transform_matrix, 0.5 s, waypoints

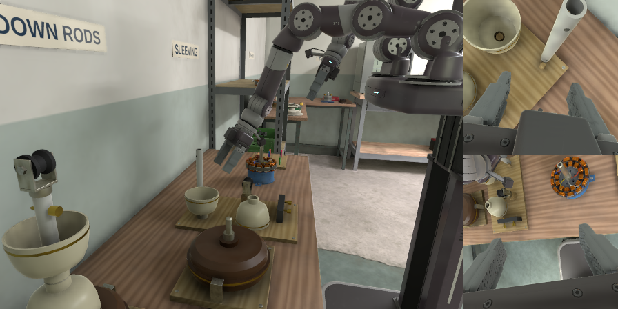R 326 -99 341, 42 36 -84, 5 -93 -37, 94. L 599 155 124, 47 31 -83, 56 -83 0, 75. Base. Camera 380 1027 431, 20 -93 -29, -98 -22 1
right matrix: 0.907 0.051 0.417 0.326 -0.112 -0.927 0.358 -0.099 0.405 -0.372 -0.835 0.341; gripper: 0.094
left matrix: 0.686 0.559 0.466 0.599 0.465 -0.829 0.311 0.155 0.560 0.003 -0.829 0.124; gripper: 0.075
base: 0.000 0.000 0.000

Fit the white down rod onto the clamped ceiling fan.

right matrix: 0.907 0.052 0.417 0.326 -0.112 -0.927 0.358 -0.099 0.406 -0.372 -0.835 0.341
left matrix: 0.649 0.601 0.466 0.635 0.495 -0.799 0.342 0.155 0.578 0.009 -0.816 0.098
